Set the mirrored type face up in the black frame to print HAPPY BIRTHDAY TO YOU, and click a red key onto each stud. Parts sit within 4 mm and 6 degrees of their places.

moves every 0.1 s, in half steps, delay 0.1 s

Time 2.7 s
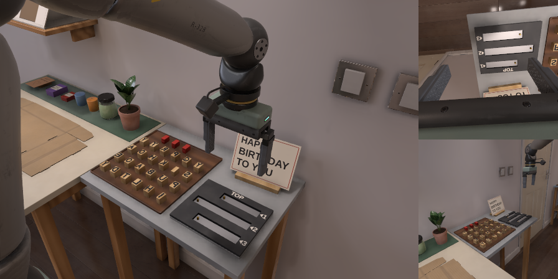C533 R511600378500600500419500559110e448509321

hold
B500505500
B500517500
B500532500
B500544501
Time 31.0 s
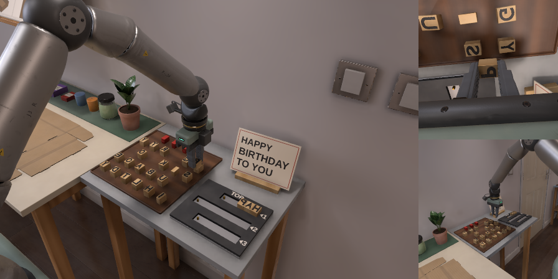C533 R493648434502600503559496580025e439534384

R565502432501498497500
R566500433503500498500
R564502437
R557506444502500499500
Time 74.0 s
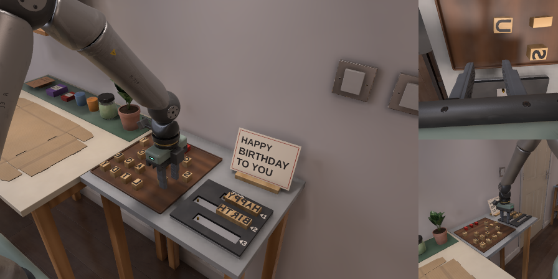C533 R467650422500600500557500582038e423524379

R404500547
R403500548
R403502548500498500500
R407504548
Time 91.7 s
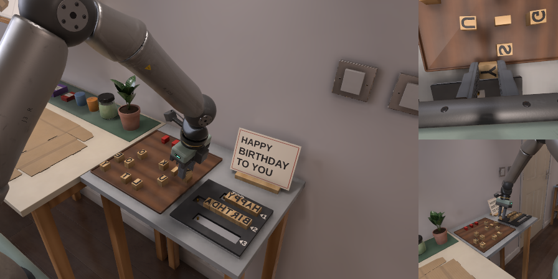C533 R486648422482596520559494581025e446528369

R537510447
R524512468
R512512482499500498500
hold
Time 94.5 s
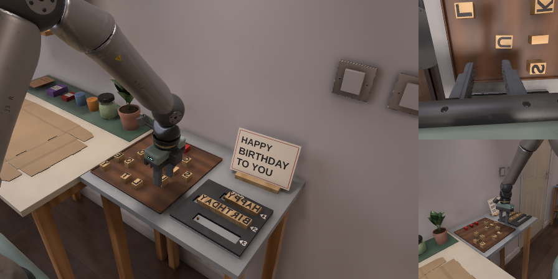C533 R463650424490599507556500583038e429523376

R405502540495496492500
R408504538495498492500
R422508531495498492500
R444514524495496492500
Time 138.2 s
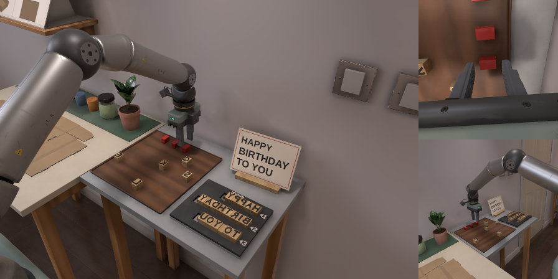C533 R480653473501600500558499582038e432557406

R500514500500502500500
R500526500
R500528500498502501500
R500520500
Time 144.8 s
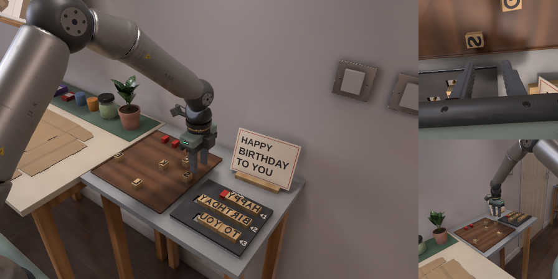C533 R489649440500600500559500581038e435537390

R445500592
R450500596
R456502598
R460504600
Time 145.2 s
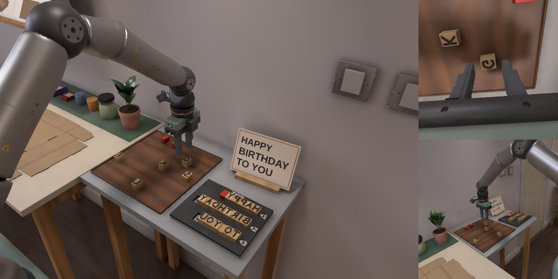C533 R478649461500600500559500581038e429545400

R463508593500498500500
R472514575
R483516551
R491516530
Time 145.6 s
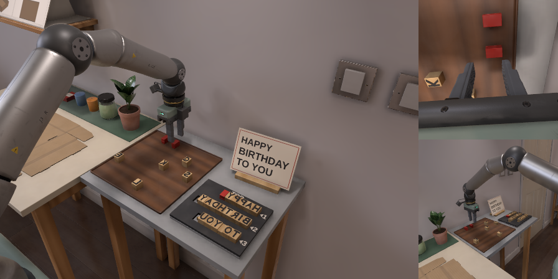C533 R471652478500600499558500581038e427557408

R495512515
hold
hold
R502500499
hold
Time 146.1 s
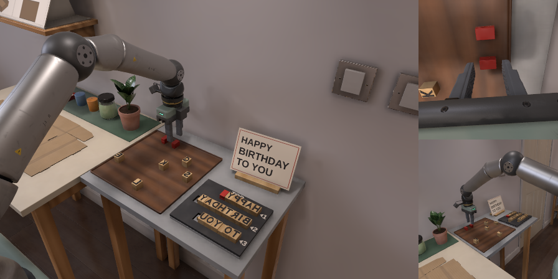C533 R471654480500600500558500581038e428559409

R500506500
R500516500500502500500
R500526500
R500526500
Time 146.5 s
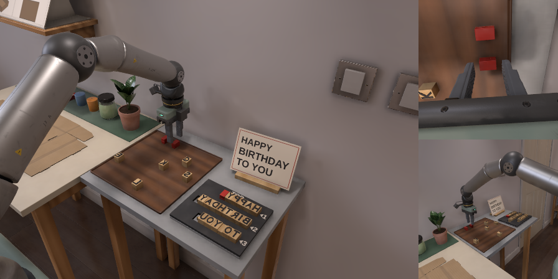C533 R471656480500600500559500581038e428560410

R499518498
R500508500
hold
R500500500
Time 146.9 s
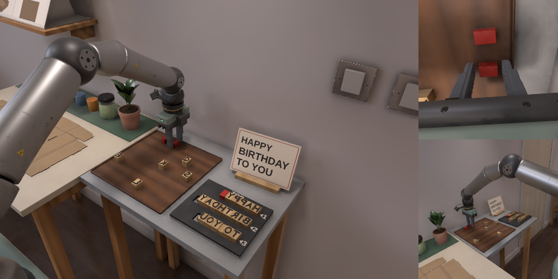C533 R471659480500600500559500581038e428562410

R500500500500500500462
R500500500
hold
hold
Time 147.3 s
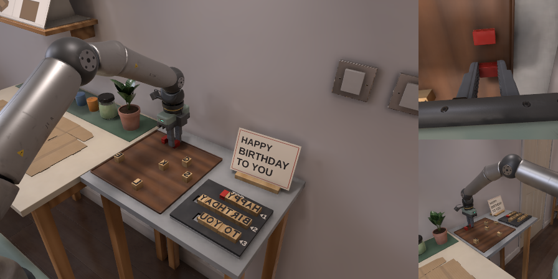C533 R471659480500600500559500581025e428561410

R500492500
R500472500
R501456490
R506454465502500499500
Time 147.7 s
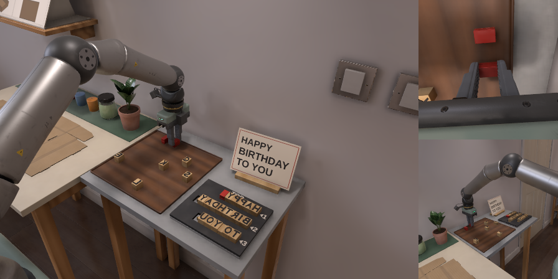C533 R471655480500600500559500581025e427558409

R514462441503500498500
R519476419503500498500
R520492409503500498500
R523498407503500498500
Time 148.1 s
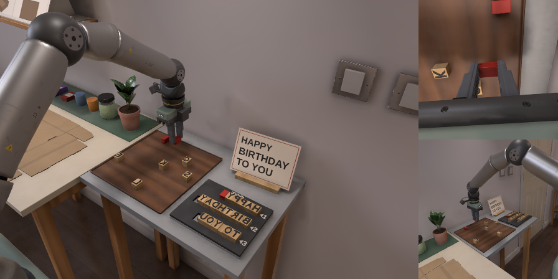C533 R474649465502600503559497581025e427543399

R525498406503500498500
R526500407503500498500
R527500409502500496500
R530500407502500496500
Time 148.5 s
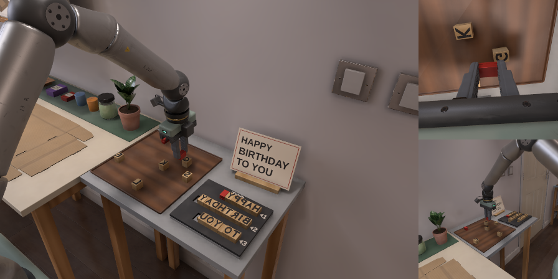C533 R479648447504600506559493581025e428535390

R531500408503500498500
R532502410503500498500
R533504415503500498500
R528506429503500498500
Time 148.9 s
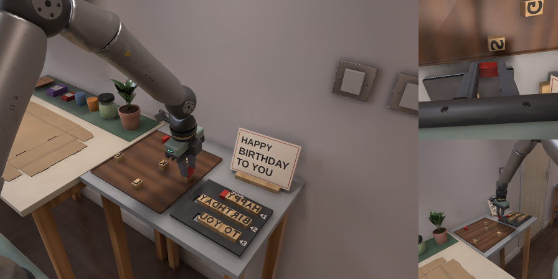C533 R486649424506599509558489581025e433526377

R521510448503500498500
R512512471
R507510486
R503506493499500498500
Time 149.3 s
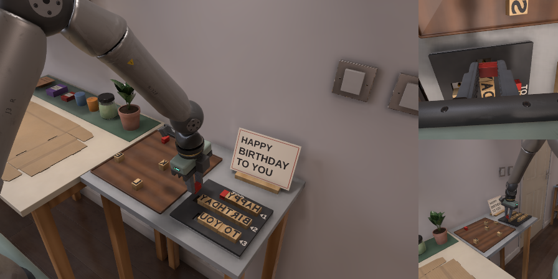C533 R491651414507599511558487580025e436525374

hold
hold
hold
hold
hold
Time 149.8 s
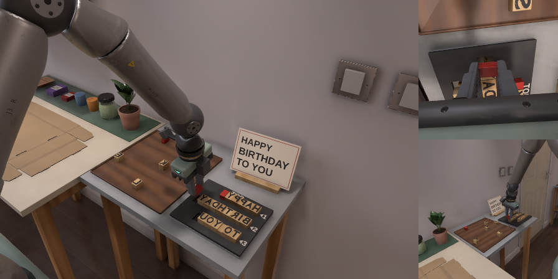C533 R491651414508599511558487580025e436525374

R499500503
hold
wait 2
R502516499
R504530495
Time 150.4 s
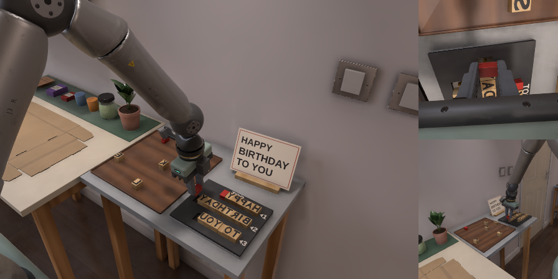C533 R491651414508599511558487580025e436525374

R501530494
R497520495501502502500
R499516498489502509500
R502514503479500516500
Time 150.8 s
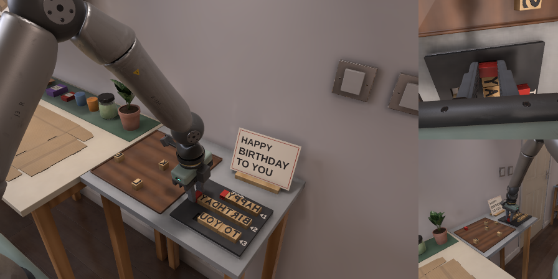C533 R491657413507599510559488580025e439529377

R501518502483500511500
R500518500
R500520500
hold
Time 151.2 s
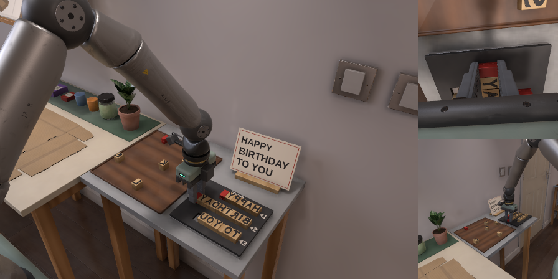C533 R491658413500600500559499581025e440532381

R500508500
R500498500
R500496500
hold
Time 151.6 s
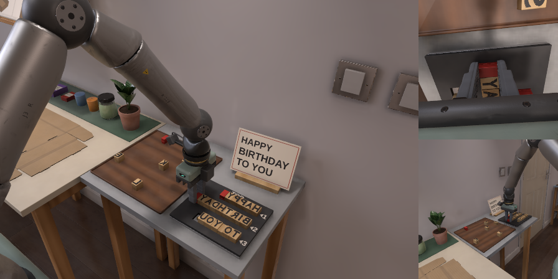C533 R491658413500600500559499581025e440532381

hold
R500500500
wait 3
R500500500500500500513
hold
hold
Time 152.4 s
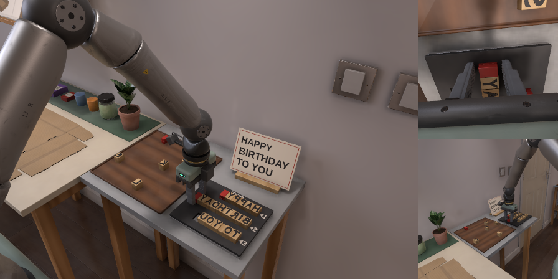C533 R491658413500600500559499581038e440532381

hold
R500492500
R500474500
R495462510
R481464536
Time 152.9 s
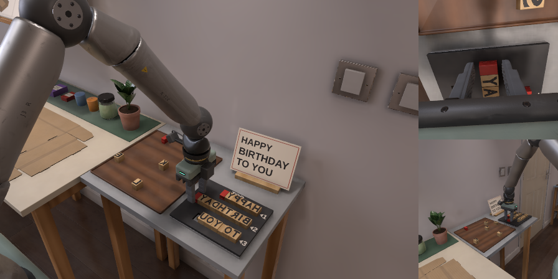C533 R491654413500600500559499580038e437530380

R468474561
R461486575
R458494582
R458498586
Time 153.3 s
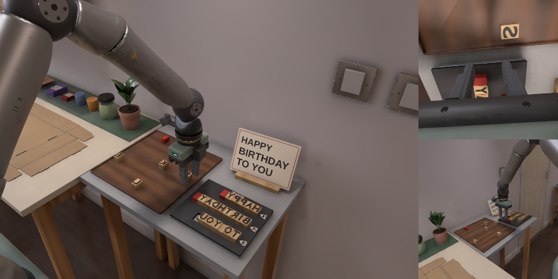C533 R484650427500600500559500581038e431531385

R461500587
R462502589
R462502589
R465500589
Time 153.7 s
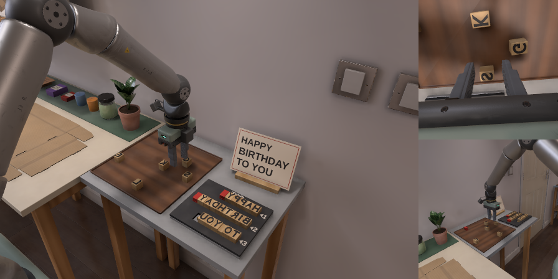C533 R475649447500600500559500581038e426537394

R467500588
R468500590
R469500592
R470504591
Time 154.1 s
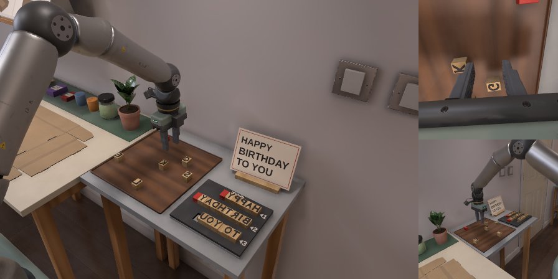C533 R468649467500600500559500581038e423547403

R472508585
R476512570
R483516551
R491518530
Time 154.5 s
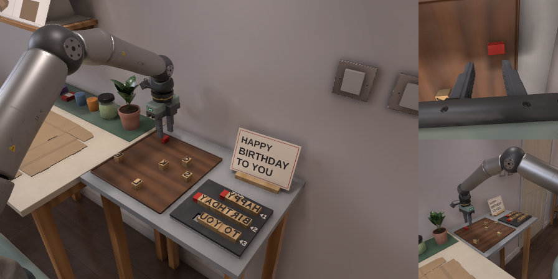C533 R462651484500600500559500581038e422559411

R497514514
R500506504
hold
hold
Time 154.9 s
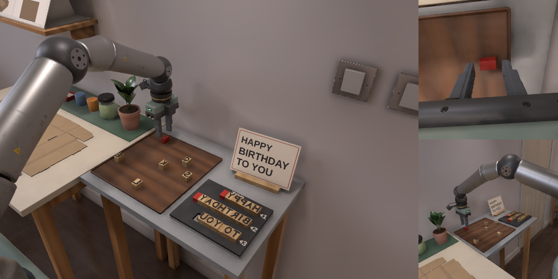C533 R461654487500600500559500581038e423562412

R500512500
R500524500498498501500
R500528500
R500522500500500500500
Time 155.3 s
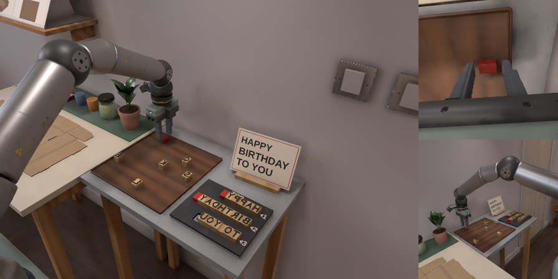C533 R461658487500600499559501581038e423564413

R500510500
hold
hold
R500500500500500500462
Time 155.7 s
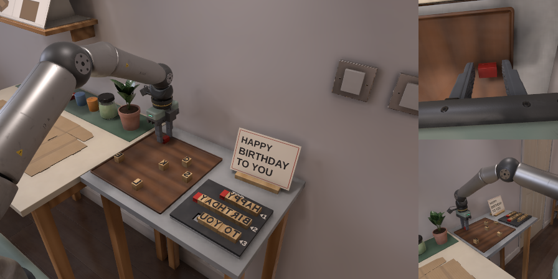C533 R461659487500600500559500581038e423565413

hold
hold
hold
R499488498
R499468498
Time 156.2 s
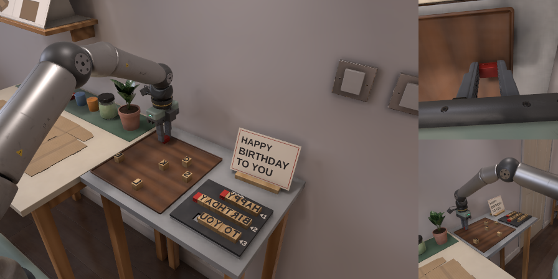C533 R461659487500600500559500581025e423564413

R505456485
R514456462502500499500
R523464435503500498500
R528478415503500498500
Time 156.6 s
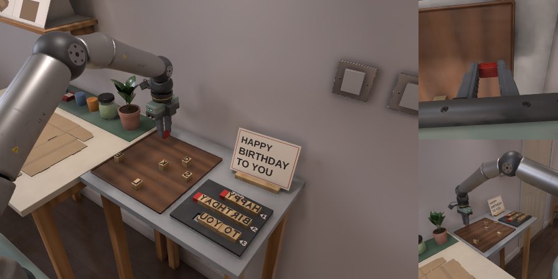C533 R463650481501600501559499581025e422552407

R530492407503500498500
R532498406
R532500406502500499500
R534500405503500498500
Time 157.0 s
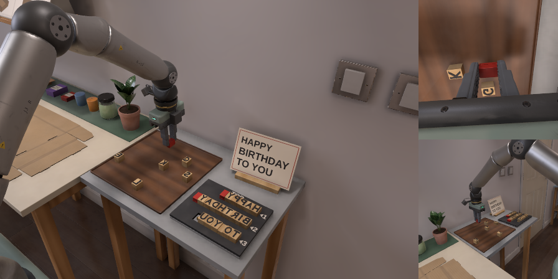C533 R470648461502600504559496581025e424539396

R533500403502500496500
R531500404501500497500
R531500404502500499500
R533500403503500498500
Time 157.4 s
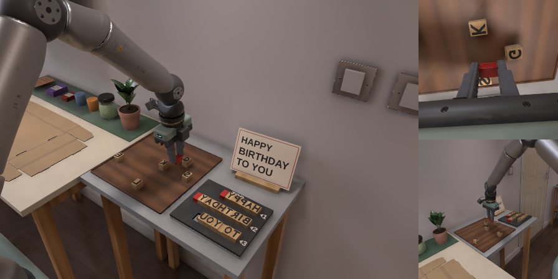C533 R477648439504600506558493581025e427530385

R534500405
R532500406502500499500
R533500403503502498500
R533500403
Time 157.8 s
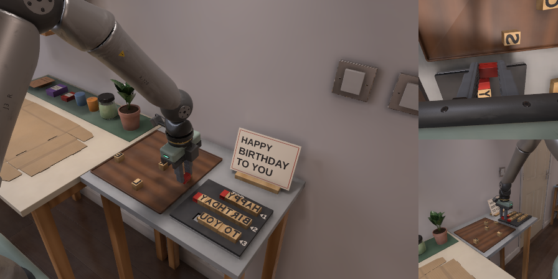C533 R484649418506599508558490581025e432524374

R530504414501500497500
R524510430502500496500
R516512451
R509512473502500499500
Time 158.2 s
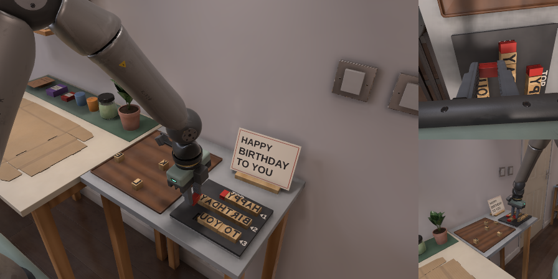C533 R490650400508599511559487580025e436521366

R504508488
R502504496
hold
hold
